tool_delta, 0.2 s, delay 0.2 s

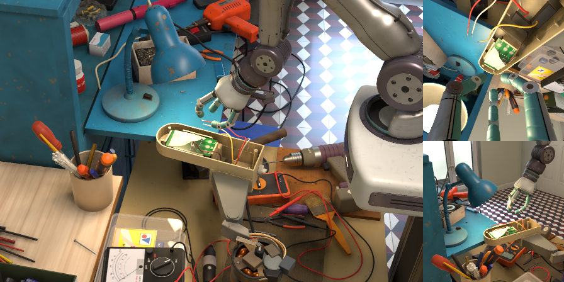R 37 985 1134, -47 86 21, -31 6 -95, 27, tips 0 -20 123, 18 10 123, -17 10 123. Camera 1103, 3 68 73, 100 -4 0

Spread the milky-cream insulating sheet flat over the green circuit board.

done
